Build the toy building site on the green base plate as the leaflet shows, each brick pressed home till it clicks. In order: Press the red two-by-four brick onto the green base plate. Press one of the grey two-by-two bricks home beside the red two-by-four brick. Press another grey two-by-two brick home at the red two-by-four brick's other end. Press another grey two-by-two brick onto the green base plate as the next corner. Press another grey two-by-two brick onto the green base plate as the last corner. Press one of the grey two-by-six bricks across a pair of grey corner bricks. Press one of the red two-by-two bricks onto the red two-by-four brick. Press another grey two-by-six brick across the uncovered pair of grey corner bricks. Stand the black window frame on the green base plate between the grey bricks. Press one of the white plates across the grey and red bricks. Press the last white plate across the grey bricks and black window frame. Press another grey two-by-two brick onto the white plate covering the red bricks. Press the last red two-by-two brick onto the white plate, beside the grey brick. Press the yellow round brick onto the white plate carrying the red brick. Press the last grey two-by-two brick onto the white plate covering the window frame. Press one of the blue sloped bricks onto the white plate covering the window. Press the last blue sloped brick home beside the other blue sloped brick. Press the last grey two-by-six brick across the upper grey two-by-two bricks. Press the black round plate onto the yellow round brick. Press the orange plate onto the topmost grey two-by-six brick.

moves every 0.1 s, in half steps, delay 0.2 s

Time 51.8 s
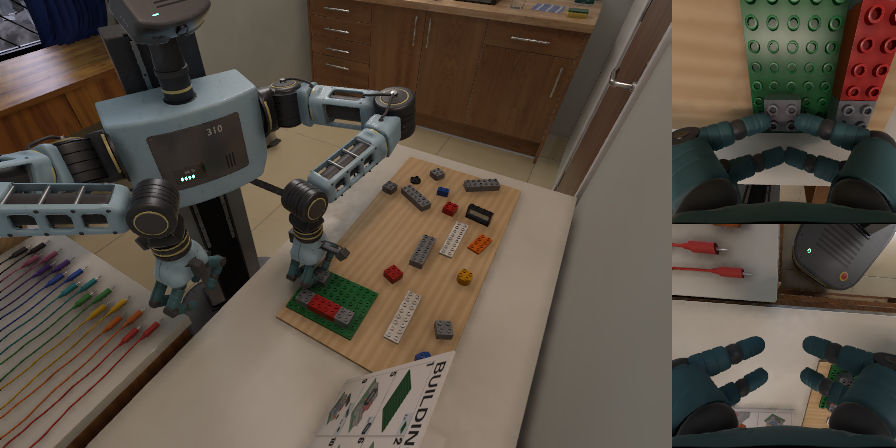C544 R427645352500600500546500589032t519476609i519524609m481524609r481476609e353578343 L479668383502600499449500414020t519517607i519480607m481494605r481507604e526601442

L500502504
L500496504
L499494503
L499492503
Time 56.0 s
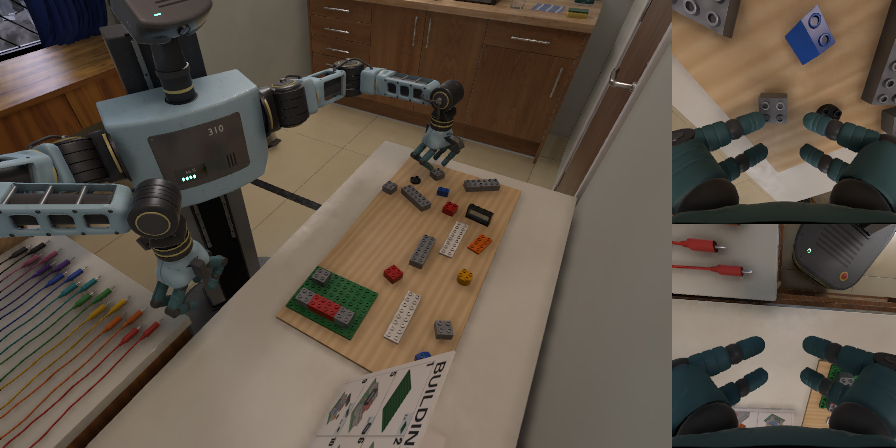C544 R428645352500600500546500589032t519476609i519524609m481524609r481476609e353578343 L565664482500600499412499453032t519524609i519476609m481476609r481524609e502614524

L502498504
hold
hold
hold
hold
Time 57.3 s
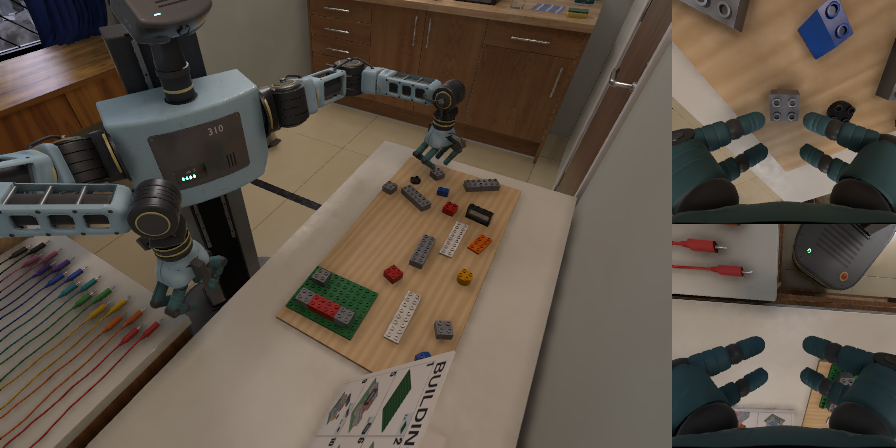C544 R428645352500600500546500589032t519476609i519524609m481524609r481476609e353578343 L566666483500600500411500454032t519524609i519476609m481476609r481524609e502614524

L498520501499500498500t500495500i500505500m500505500r500495500
L498514501t500495500i500505500m500505500r500495500
Lt500495500i500505500m500505500r500495500
Lt500495500i500505500m500505500r500495500
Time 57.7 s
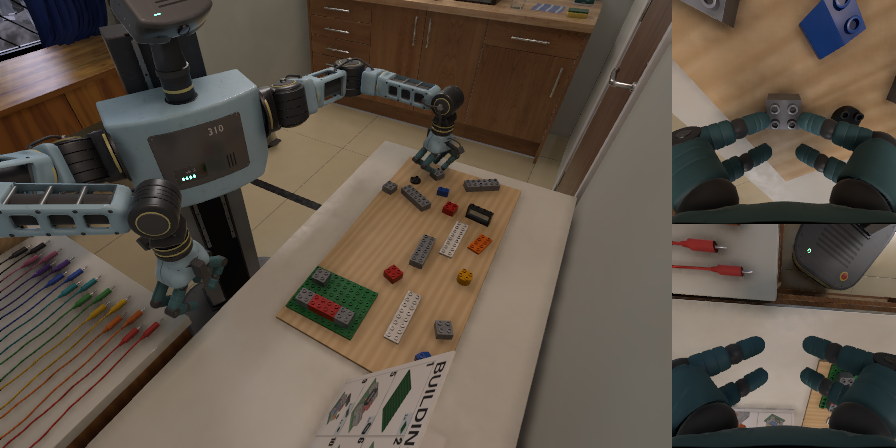C544 R428645352500600500546500589032t519476609i519524609m481524609r481476609e353578343 L566669483500600500411500454021t519518609i519481609m481482609r481518609e502614524

L498504501t500500499i500501500m500505500r500495500
L498506501t500500499i500501499m500505500r500495500
Lt500497498i500503498m500502499r500499499
Lt500494497i500507496m500504496r500496496
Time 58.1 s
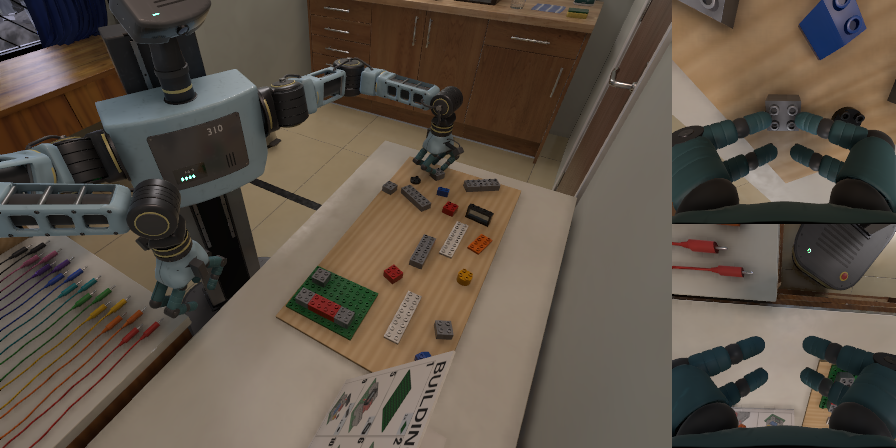C544 R428645352500600500546500589032t519476609i519524609m481524609r481476609e353578343 L566669483501600499411500454020t519518609i519481609m481487609r481513609e502614524

L498502501t500492496i500511494m500507494r500493494
L498500501t500492495i500512493m500507494r500492494
L498494501r500495496
L498480501m500502499r500498499
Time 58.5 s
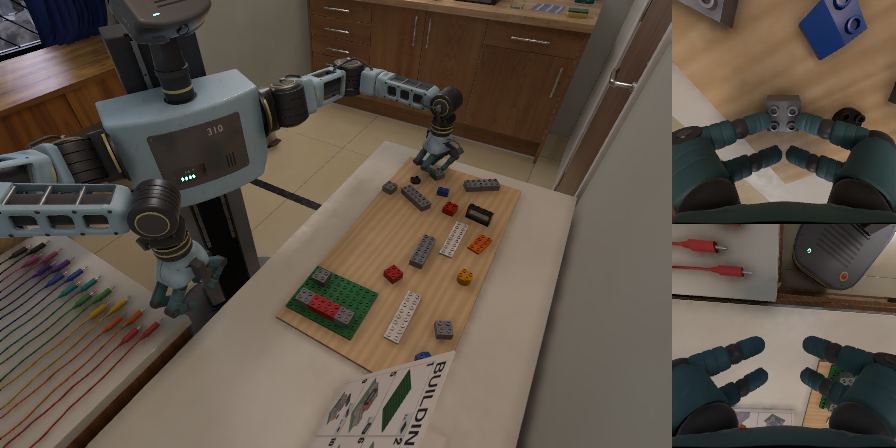C544 R428645352500600500546500589032t519476609i519524609m481524609r481476609e353578343 L566670483501600499411500454020t519517609i519481609m481493605r481507604e501614524

L496464495
L485450480500506500500e507504495
L474446459500512500500
L457458425500520500500
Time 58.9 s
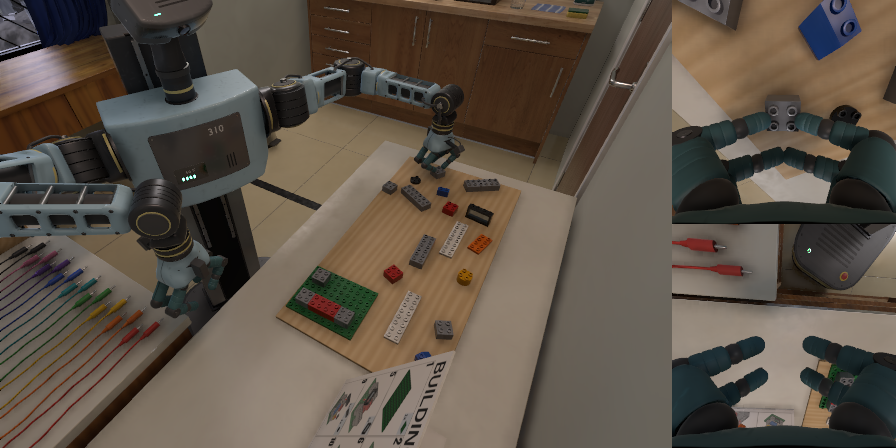C544 R428645352500600500546500589032t519476609i519524609m481524609r481476609e353578343 L566666482500600500411500454020t519517609i519481609m481493604r481506604e502613524

L443474396500528500500
L428486370500534500500
L420494356501538502500e547490463
L415498349501540502500e555488455
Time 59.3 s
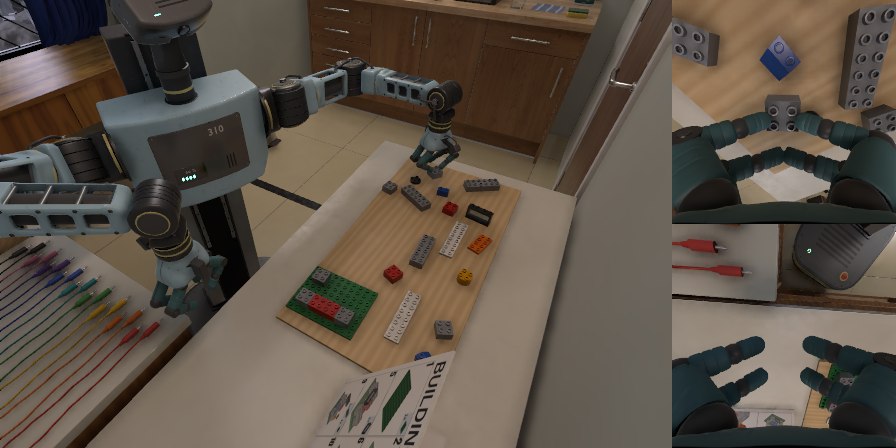C544 R428645352500600500546500589032t519476609i519524609m481524609r481476609e353578343 L559661469501600500406501465020t519517609i519481609m481493605r481506604e504613522

L413498345499542503500e566484440
L413498344498542501500e570480425
L413500344498542501500
L413500344498542501500
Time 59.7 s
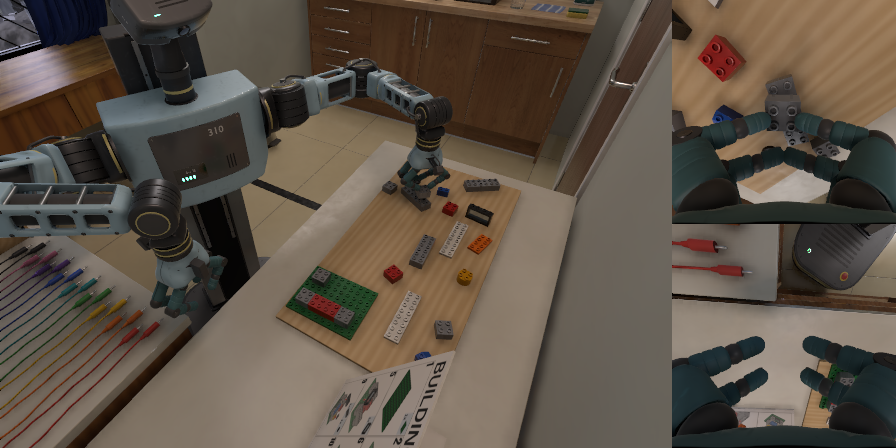C544 R428645352500600500546500589032t519476609i519524609m481524609r481476609e353578343 L547660446501600501401501486020t519517609i519481609m481493605r481506604e513611514

L413500344498542501500
L412500342498542501500
L412500342498540501500
L410498343498540501500
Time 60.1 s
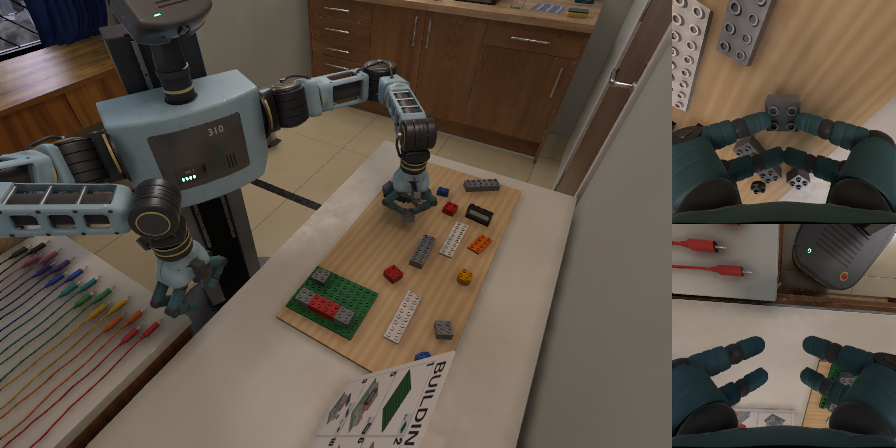C544 R428645352500600500546500589032t519476609i519524609m481524609r481476609e353578343 L534661423501600501400501507020t519517609i519481609m481493605r481506604e525606498

L410498343498540501500e535468340
L410498343498542501500
L413498344498542501500
L418500352498540501500
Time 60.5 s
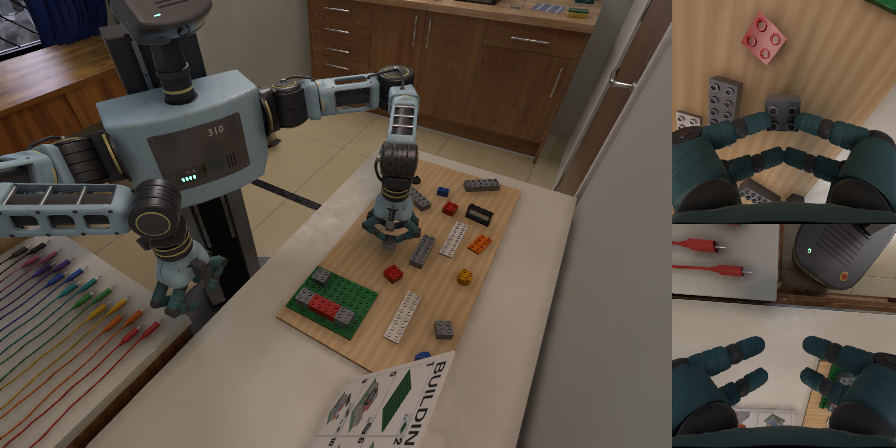C544 R428645352500600500546500589032t519476609i519524609m481524609r481476609e353578343 L521661399501600501404500528020t519517609i519481609m481493605r481506604e531602474

L426500366496536502500
L441500395496528502500
L457498423496520502500
L472498455
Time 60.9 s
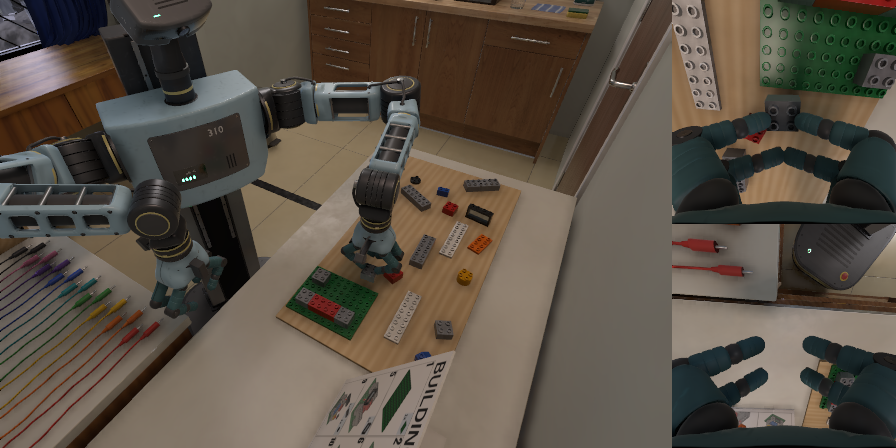C544 R428645352500600500546500589032t519476609i519524609m481524609r481476609e353578343 L510661378500600501411500546020t519517609i519481609m481493605r481506604e529600452

hold
hold
Lt500492497i500513492
hold
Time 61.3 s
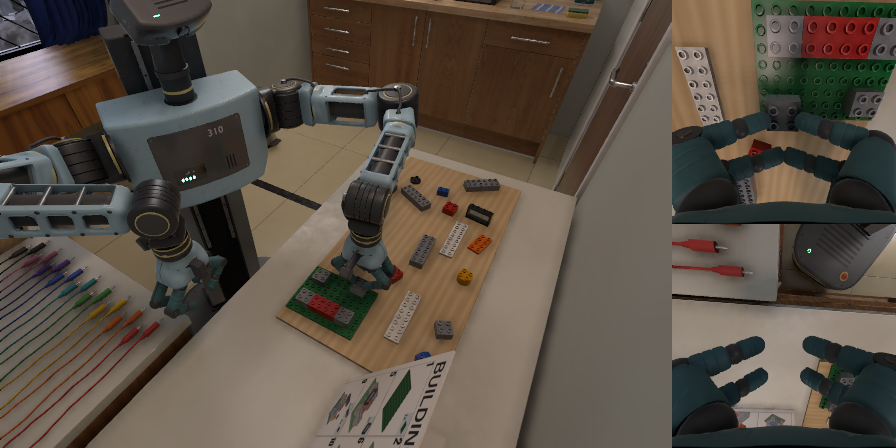C544 R428645352500600500546500589032t519476609i519524609m481524609r481476609e353578343 L507660373500600500413500550020t519517609i519481609m481493605r481506604e528600446

hold
hold
hold
L501500502
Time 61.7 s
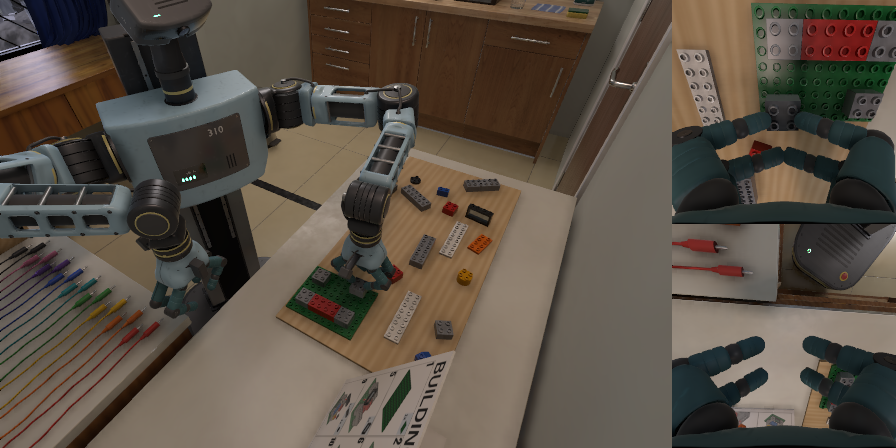C544 R428645352500600500546500589032t519476609i519524609m481524609r481476609e353578343 L507660373500600500413500550020t519517610i519481609m481493605r481506604e528600446

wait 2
L499516503503502501500
L499528503503502503500
L499534503
L499528503501502502500
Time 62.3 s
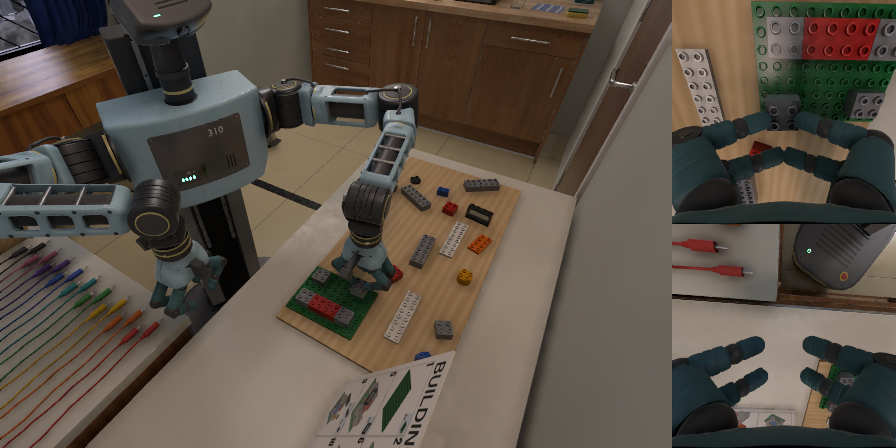C544 R428645352500600500546500589032t519476609i519524609m481524609r481476609e353578343 L507662373499600501414499551020t519517610i519481609m481493605r481506604e528600446

hold
L498508501
Lt500492494
hold
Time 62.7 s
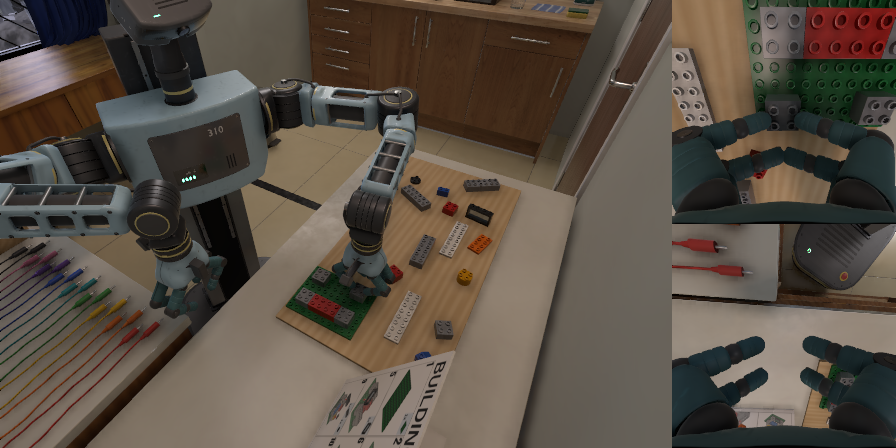C544 R428645352500600500546500589032t519476609i519524609m481524609r481476609e353578343 L507666373498600501414498551020t519517610i519481609m481493605r481506604e528602446

hold
hold
L499500503
L499502503500498500500
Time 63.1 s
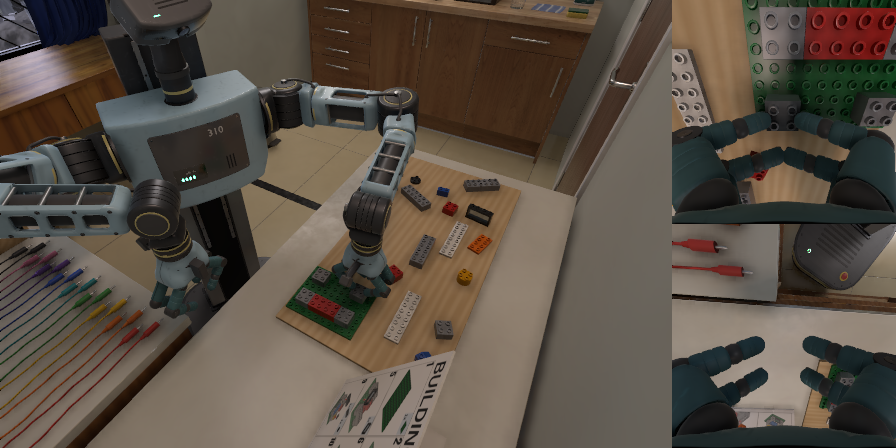C544 R428645352500600500546500589032t519476609i519524609m481524609r481476609e353578343 L507666373498600501414498551020t519517610i519481609m481493605r481506604e528602446

L499504503
L498506501
L498508501
L498510501
L499514503
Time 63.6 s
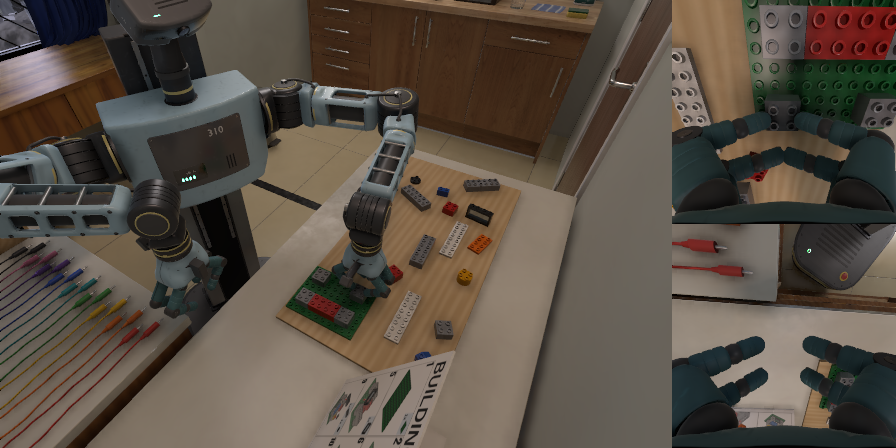C544 R428645352500600500546500589032t519476609i519524609m481524609r481476609e353578343 L507667373498600501414498551020t519517610i519481609m481493605r481506604e528602446

L499518503
L499522503
L499524503
hold
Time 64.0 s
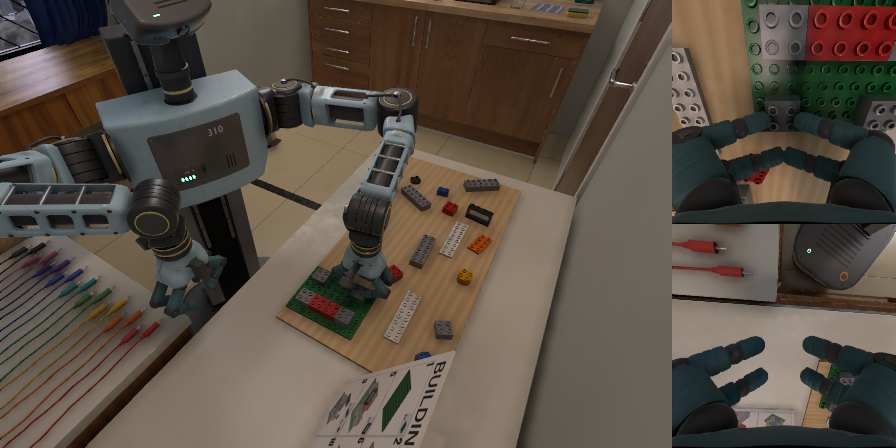C544 R428645352500600500546500589032t519476609i519524609m481524609r481476609e353578343 L507668373498600500414498551020t519517609i519481609m481493605r481506604e528603446

hold
L501514502
L501508502
L501500502
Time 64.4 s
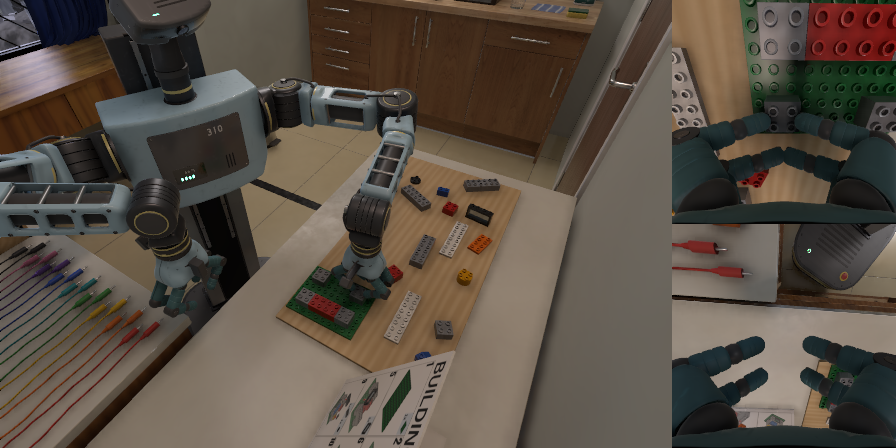C544 R428645352500600500546500589032t519476609i519524609m481524609r481476609e353578343 L507668373498600499414499551020t519517608i519481607m481493605r481506604e528603446

L499496503
L499492503e497488493
L498490501
hold
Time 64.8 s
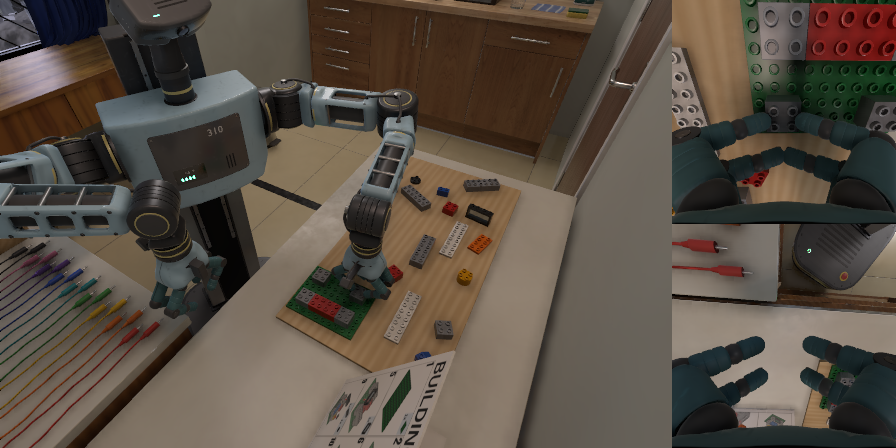C544 R428645352500600500546500589032t519476609i519524609m481524609r481476609e353578343 L507668373498600501414498551020t519517609i519481608m481493605r481506604e528603446

hold
hold
hold
hold
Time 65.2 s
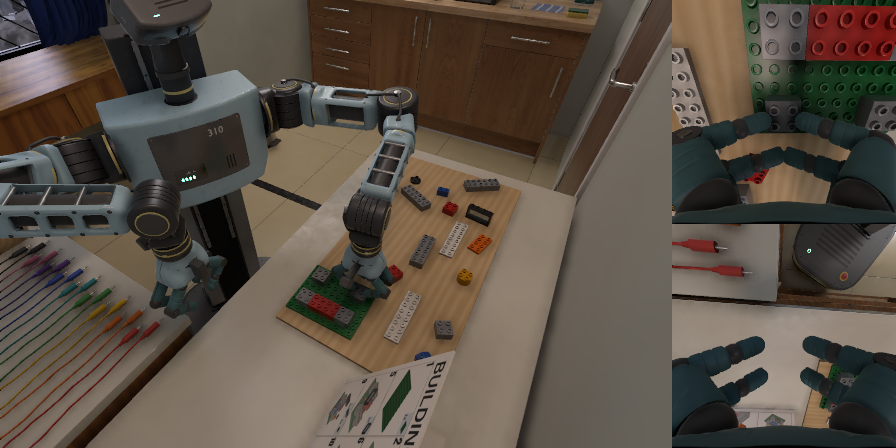C544 R428645352500600500546500589032t519476609i519524609m481524609r481476609e353578343 L507667373499600501414498551020t519517609i519481609m481493605r481506604e527602445

L499500503t500495498i500506497r500499500
L499504503t500500499i500500499m500499500r500500499
Lt500502500i500498500m500498500r500502500
Lt500505500i500496500m500496500r500504500
L498496501t500508501i500493502m500487502r500513502
L498490501t500505500i500496500m500486503r500514503
